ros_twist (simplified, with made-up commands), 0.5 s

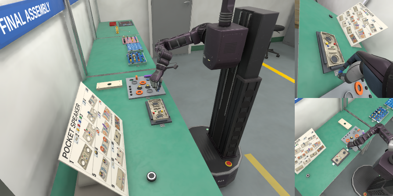R 419 20 64, 0 0 -100, 76 65 0, 1, tips 13 29 104, 13 49 106, 6 37 59, -9 34 53, -18 33 47. Base. Camera 590 924 624, -10 -82 -56, -99 15 -5

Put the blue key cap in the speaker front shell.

twist: {linear: {x: 0.021, y: 0.211, z: -0.019}, angular: {x: 0.00, y: -0.01, z: -0.28}}
gripper: {position: 0.000}
thumb: {thumb_x: 0.000, thumb_y: 0.000, thumb_z: 0.000}
index: {index_x: 0.000, index_y: 0.000, index_z: 0.000}
middle: {middle_x: 0.000, middle_y: 0.000, middle_z: 0.000}
ring: {ring_x: 0.000, ring_y: 0.000, ring_z: 0.000}
little: {little_x: 0.000, little_y: 0.000, little_z: 0.000}
cmd_vel: {linear: {x: 0.000, y: 0.000}, angular: {z: 0.000}}
